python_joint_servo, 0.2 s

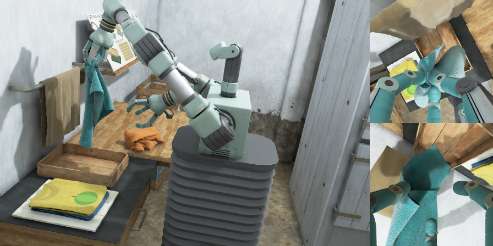R joints 118 2 -92 142 -163 139 173, 394 3 1090, 81 1 -58, -1 100 0, 67, tips 0 -41 147, 36 21 147, -36 21 147. L joints 135 2 -106 49 -101 116 -83, 580 20 1290, 34 0 -94, 0 -100 0, 6, tips 0 3 146, 8 -12 146, -15 -4 143. Torso joints 330. Base. Camera 51 1342 1593, 9 -93 -35, -98 -14 11
right.servo_j([2.061, 0.037, -1.608, 2.479, -2.847, 2.431, 3.027])
right.gripper.move(0.067)
right.move_thumb(0.000, -0.041, 0.147)
right.move_index(0.036, 0.021, 0.147)
right.move_middle(-0.036, 0.021, 0.147)
left.servo_j([2.350, 0.027, -1.854, 0.857, -1.755, 2.032, -1.455])
left.gripper.move(0.006)
left.move_thumb(0.000, 0.003, 0.146)
left.move_index(0.008, -0.012, 0.146)
left.move_middle(-0.015, -0.004, 0.143)
torso.move(0.330)
base.move(0.000, 0.000, 0.000)

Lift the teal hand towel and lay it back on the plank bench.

right.servo_j([2.061, 0.033, -1.608, 2.477, -2.848, 2.431, 3.028])
right.move_thumb(0.000, -0.042, 0.146)
right.move_index(0.036, 0.020, 0.147)
right.move_middle(-0.037, 0.021, 0.146)
left.servo_j([2.351, 0.033, -1.850, 0.872, -1.755, 2.028, -1.445])
left.gripper.move(0.022)
left.move_thumb(0.000, -0.022, 0.128)
left.move_index(-0.019, 0.011, 0.121)
left.move_middle(0.012, 0.007, 0.125)
